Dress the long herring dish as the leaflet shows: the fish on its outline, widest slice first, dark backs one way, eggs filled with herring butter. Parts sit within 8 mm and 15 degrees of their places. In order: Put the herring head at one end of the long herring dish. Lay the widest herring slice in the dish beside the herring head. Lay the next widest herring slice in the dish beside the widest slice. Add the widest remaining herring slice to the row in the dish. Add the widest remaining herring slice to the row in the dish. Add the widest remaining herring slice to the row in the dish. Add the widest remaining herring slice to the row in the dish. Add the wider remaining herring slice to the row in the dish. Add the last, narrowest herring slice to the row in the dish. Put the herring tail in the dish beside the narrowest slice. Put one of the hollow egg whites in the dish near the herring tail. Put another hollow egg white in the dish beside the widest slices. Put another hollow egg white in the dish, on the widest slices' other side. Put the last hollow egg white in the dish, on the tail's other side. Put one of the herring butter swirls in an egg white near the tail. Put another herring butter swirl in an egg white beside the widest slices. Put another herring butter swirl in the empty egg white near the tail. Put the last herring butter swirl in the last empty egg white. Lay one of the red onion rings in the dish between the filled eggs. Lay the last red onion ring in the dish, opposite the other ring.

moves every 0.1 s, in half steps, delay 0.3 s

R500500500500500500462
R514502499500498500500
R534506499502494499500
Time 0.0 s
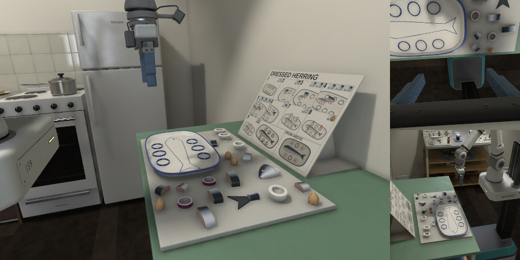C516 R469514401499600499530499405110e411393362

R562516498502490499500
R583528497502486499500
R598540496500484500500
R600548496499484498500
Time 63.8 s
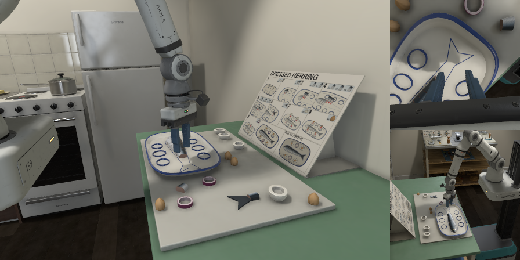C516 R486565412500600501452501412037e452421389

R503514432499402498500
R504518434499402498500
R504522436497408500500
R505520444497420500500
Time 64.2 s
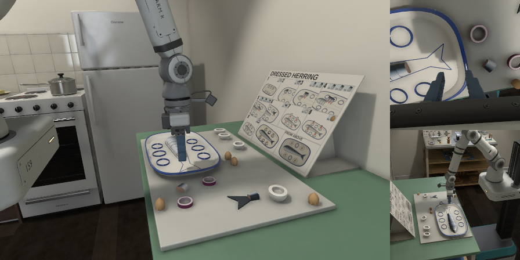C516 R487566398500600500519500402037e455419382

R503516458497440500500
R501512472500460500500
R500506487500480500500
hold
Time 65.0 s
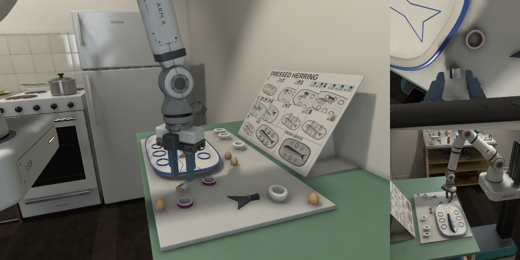C516 R488571382500600500585500447037e462422373

R500522497
R500532497
R500532500500500500485
R500524500
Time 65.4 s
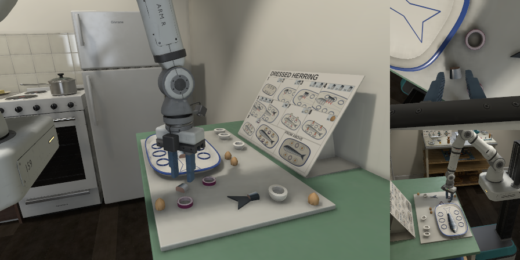C516 R488572382500600500585500447037e462422373

R500514500
hold
hold
hold
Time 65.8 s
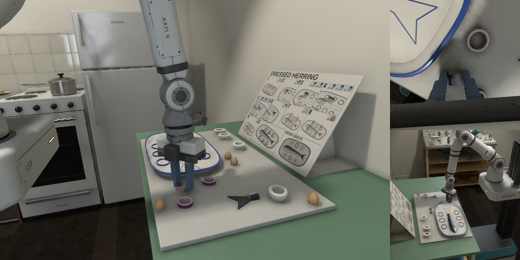C516 R488578382500600500585500447025e466427374

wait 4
R499490498
R499478498
R499460498
R497448502500504500500
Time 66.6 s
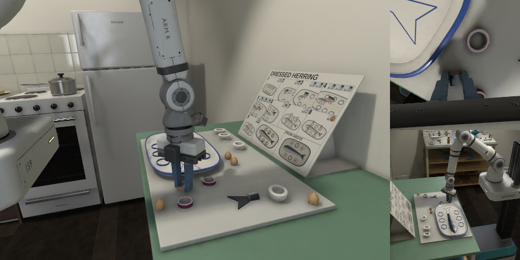C516 R488578382500600500585500447022e466428374

R498444514500520500500
R498450527500542500500
R500470543500570500500
R500488553501588502500
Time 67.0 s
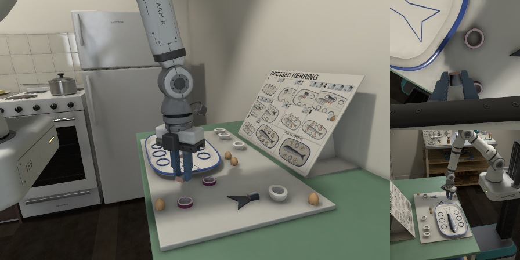C516 R487568382500600500582500443022e460420373

R499500558501598502500
R498500560501600502500
R498500560500600500500
R498500560502598499500
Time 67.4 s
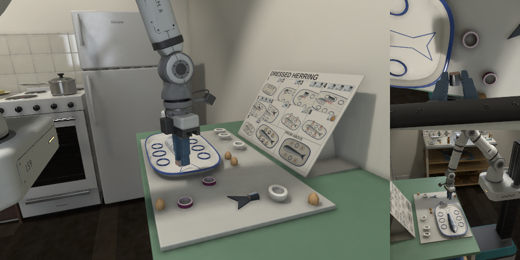C516 R487564392500600500539500408022e456418378

R499504558503598500500
R498506557503600500500
R499508558501600502500
R498510560501598502500
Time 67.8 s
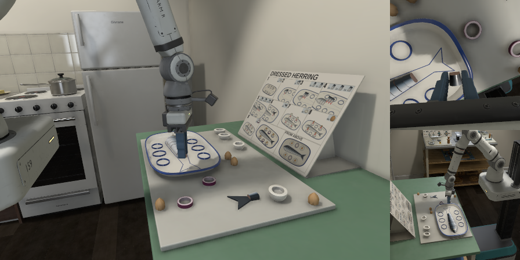C516 R487565404500600500471500404022e454420385

R497512555503592500500
R498512547502582499500
R498510534500560500500
R501506524500540500500
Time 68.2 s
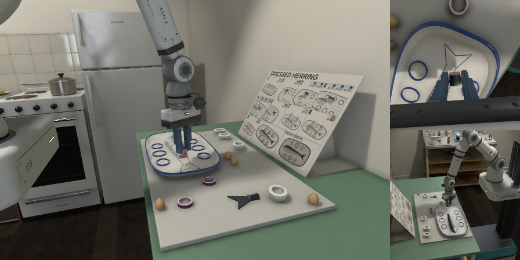C516 R487567416500600500417500444022e453423392

R500502513503520500500
hold
hold
hold
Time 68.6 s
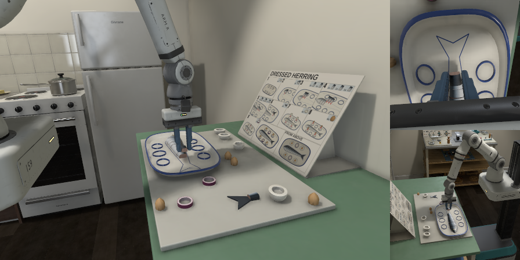C516 R487569421500600500404500473022e453425395

hold
R499512498
R499526498
R499534498497502500500
R500532500
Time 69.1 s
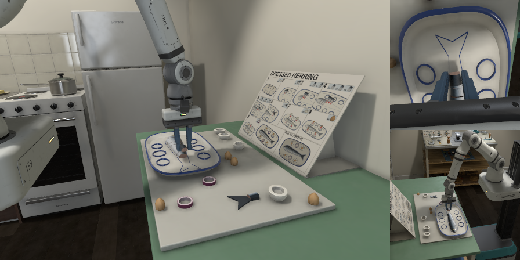C516 R487569421500600501404500473022e453426395

R500526503500500500500
R499516506
R499510506
R498506504500500500512
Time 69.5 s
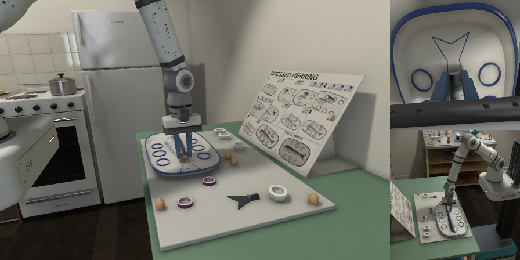C516 R486575421500600499403500474022e455430398

hold
hold
hold
hold
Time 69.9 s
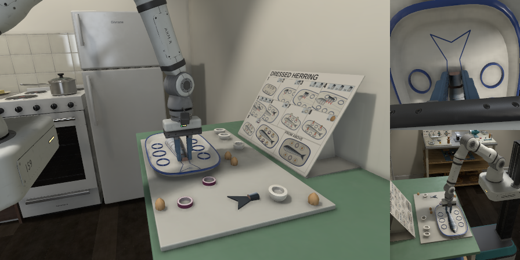C516 R486577422500600500404500474028e456432399

hold
R500490500
R500480500
R500468500
R502460496500498500500
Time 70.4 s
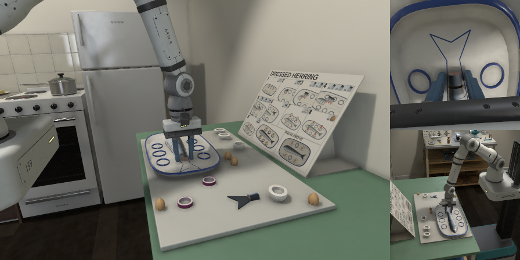C516 R486577422500600500404500474034e457432399

R514452479500482500500
R530452457500464500500
R552468433500442500500
R567486416499428498500
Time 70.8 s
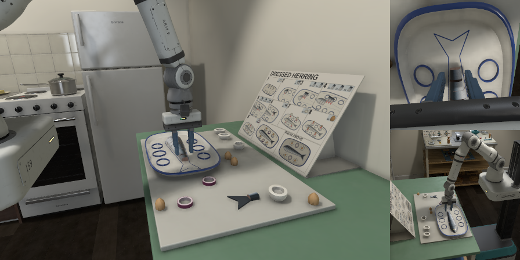C516 R487570422500600500404500472034e454428397

R575498407499420498500
R574500406497418500500
R574500406497416500500
R575500407499416498500
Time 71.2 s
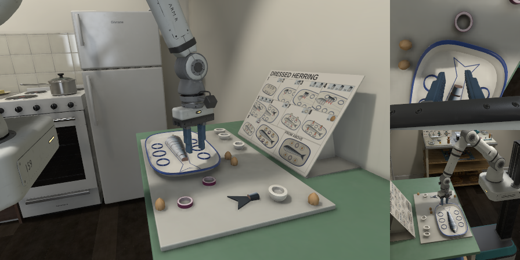C516 R500565405500600500429500430034e459424384

R574504406499416498500
R572510407499418498500
R568520415497424500500
R560526424497432500500
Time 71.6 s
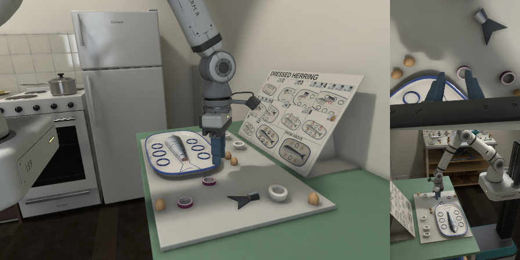C516 R513565389500600500472500404034e464426374

R546524442499450498500
R529518462499466498500
R514510482
R506502495499494498500
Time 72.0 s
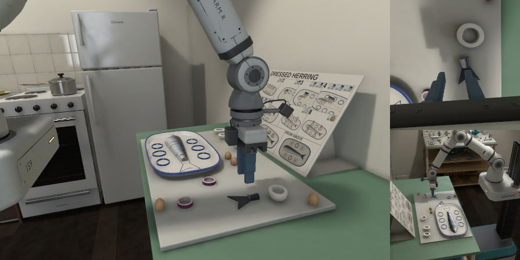C516 R527570371500600500525500403034e474433362

R500500500
hold
hold
R496508501
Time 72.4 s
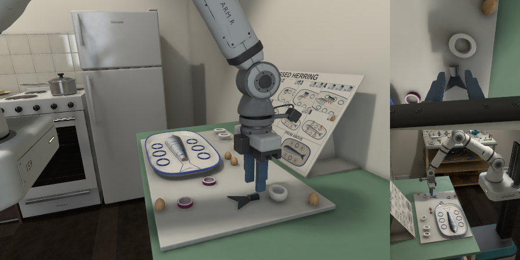C516 R529571369500600500533500405034e475435361

R493520500500502500500
R494534502
R498538501500502500484
R500528500500500500500
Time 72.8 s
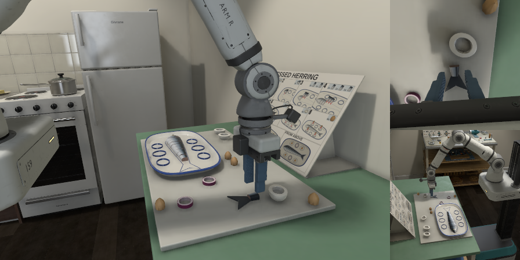C516 R528573369500600500532500405034e476436361

R499516498
R500504500
hold
hold
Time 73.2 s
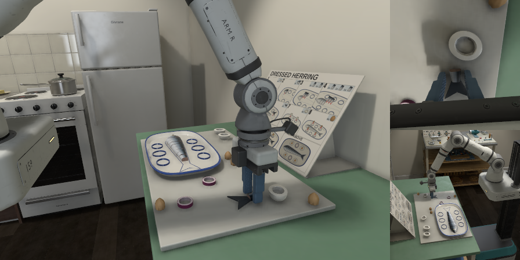C516 R528579369500600500532500405024e478440361

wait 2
R500488500
R500474500
R500454500
R495444504500498500500
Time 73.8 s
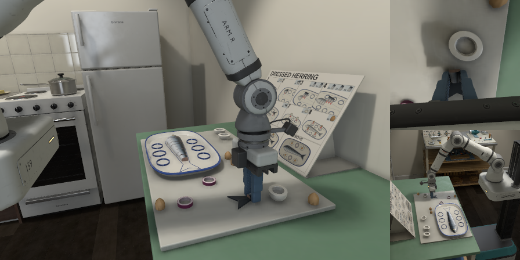C516 R528579369500600500532500405019e478440362

R480442520500480500500
R461452545500458500500
R439470572498434501500
R424488591498418501500
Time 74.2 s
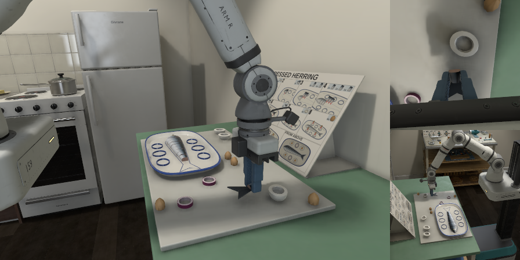C516 R527570369500600500533500406019e473432362

R416500600500410500500
R414502601500408500500
R416502600500408500500
R417504599500408500500
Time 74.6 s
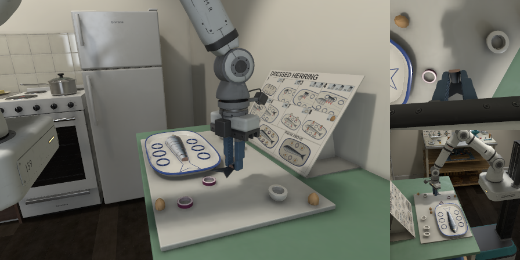C516 R515564385500600499573499432019e465425372

R422512593501414502500
R429518582500424503500
R449518562500444500500
R466514541500464500500
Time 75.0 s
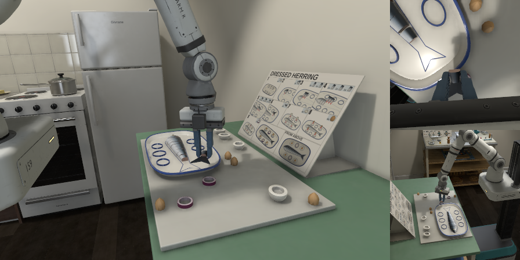C516 R500565402501600500598499482019e459423382

R485506519501482502500
R495502506
R500500500
hold
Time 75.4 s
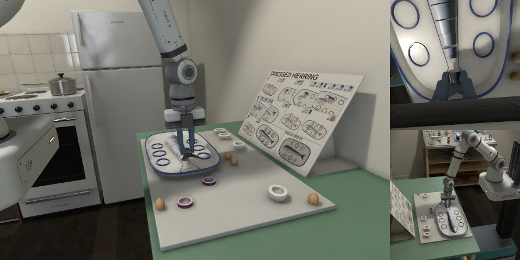C516 R489568416500600499597500524019e454425392

hold
R500512500
R502524499
R500534500
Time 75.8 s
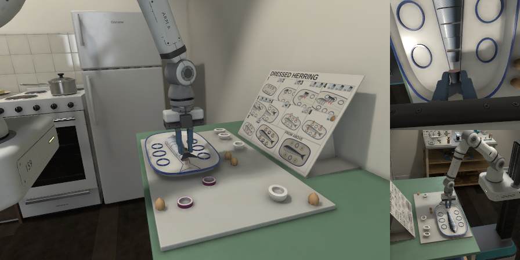C516 R488568416499600500596501527019e454425393

R501532502
R498526504500500497500
R499516506
R498508504
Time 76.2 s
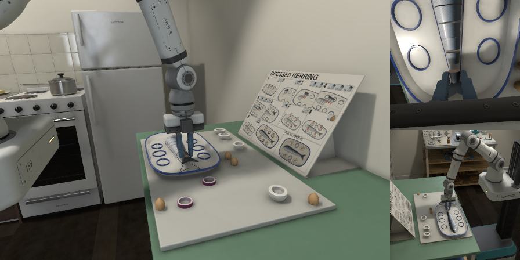C516 R488573416499600500596501527019e456428394

R501504504500500500509
R500502503
hold
hold
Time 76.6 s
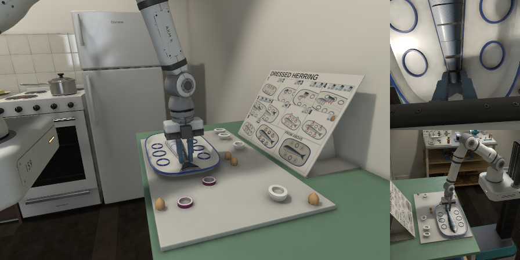C516 R488577417500600500596500527019e458431396

hold
hold
R500492500
R500482500
R499468498
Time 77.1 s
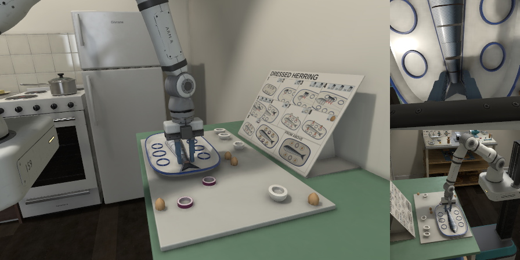C516 R488577417500600500596500527028e458431396

R502460496500502500525
R521452481500506500500
R542452460500510500500
R568466438500514500500
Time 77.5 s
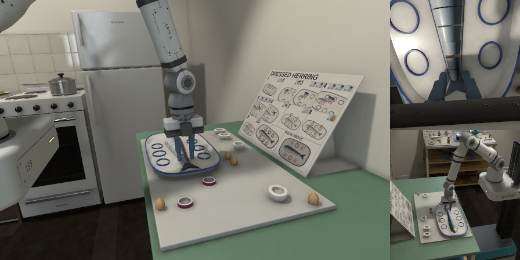C516 R488573417500600500596500527028e455427394

R587486423500520500500
R597498416500522500500
R597500413500522500500
R595498414500522500500
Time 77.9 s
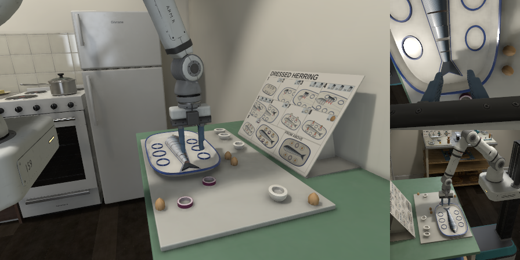C516 R495565410501600500598499521047e456423387

R595500414500522500500
R598504414499522498500
R595508414499522498500
R587518420499522498500
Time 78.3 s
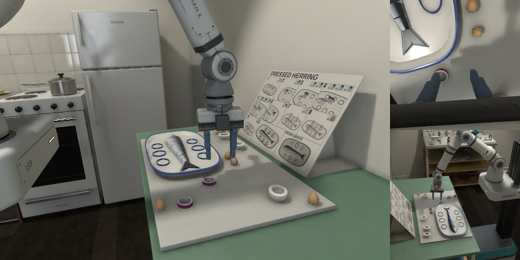C516 R517565391500600501600500503053e468429372

R579526429500518500500
R559526449500514500500
R540520467499508498500
R518510484499504498500
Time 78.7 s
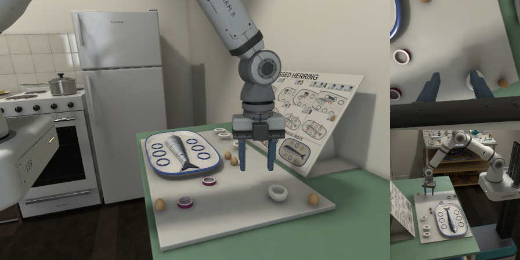C516 R536567374500600500599500488053e477438362

hold
hold
hold
hold
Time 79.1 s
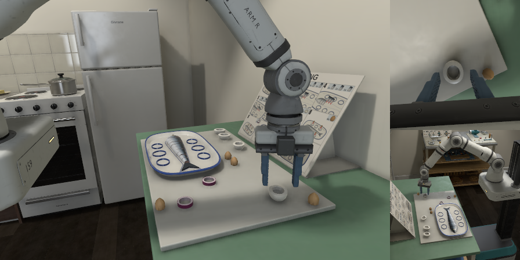C516 R543571368500600500598500483053e480443360

hold
R496508501500502500500
R491518502500504500500
R493526500
R497526500500502500485
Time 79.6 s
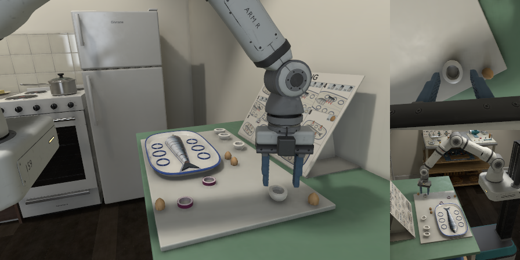C516 R543571368500600500598500482053e480443360

R500520500
R500510500
R500504500
hold
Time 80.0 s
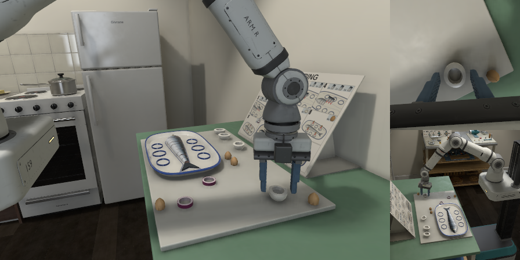C516 R542575368500600500598500481053e481445360

hold
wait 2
R500488500
R498474501
R498454501
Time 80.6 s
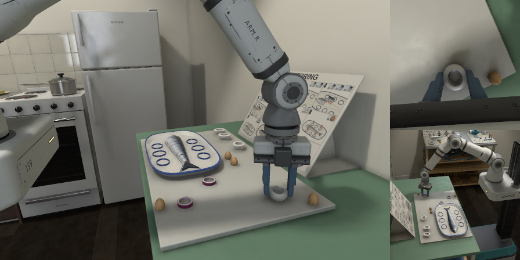C516 R542577368500600500598500480040e481446360

R495442504500498500500
R484438522500494500500
R468446547500490500500
R450466576498484501500
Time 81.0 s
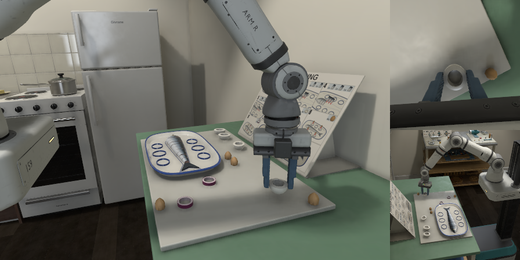C516 R542569369500600500598500481040e479440360

R436486594498478501500
R431498604500476500500
R429500605500476500500
R429500605501478502500
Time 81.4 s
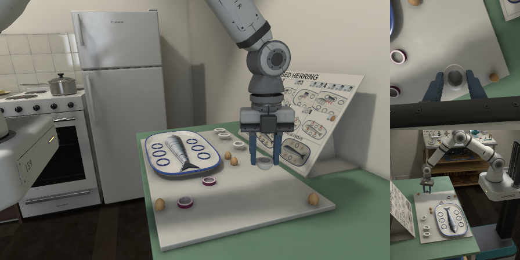C516 R533561382500600499600500491040e472432368

R429502605501478502500
R430504606500476500500
R432506605500476500500
R436514597501478502500
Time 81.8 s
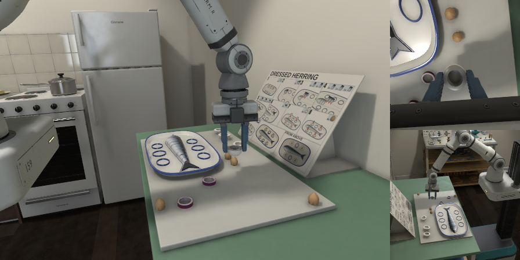C516 R519562403500600500600500507040e465429380

R443520584501482502500
R458520563501486502500
R472514542502490499500
R487508520
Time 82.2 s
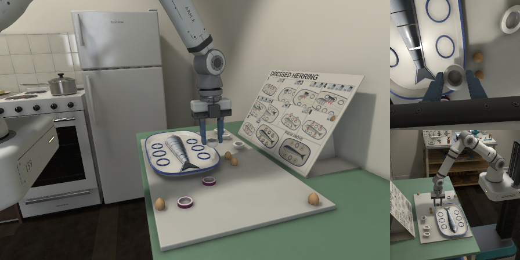C516 R507564421500600499598500521040e460429390

R495502506
R500500500501500502500
hold
hold
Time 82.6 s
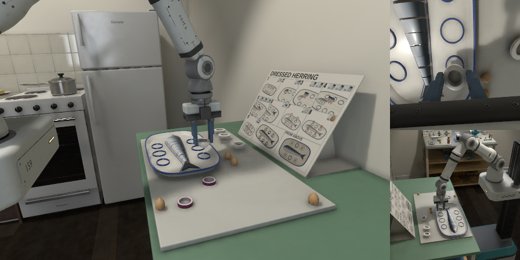C516 R502566429501600500596499527040e457431396

hold
R500510500
R500524500
R500534500
R500534500
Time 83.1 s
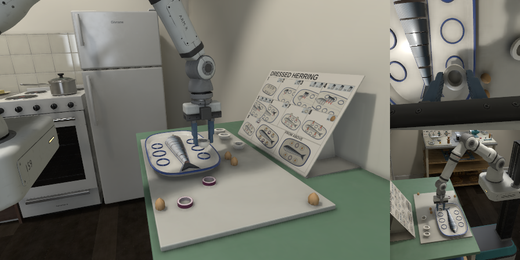C516 R502566429500600500596500527040e458431396

R499526498
R500516500
R500508500
R500504500499500498509
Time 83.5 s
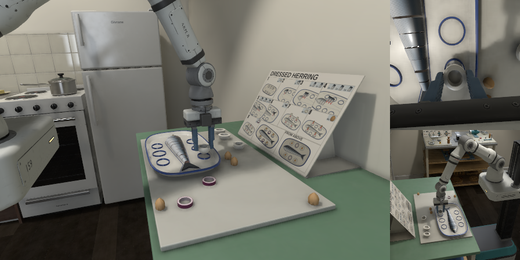C516 R502573429500600500596500527040e460436398

R500502500
R500500500500500500500
R500500500
hold
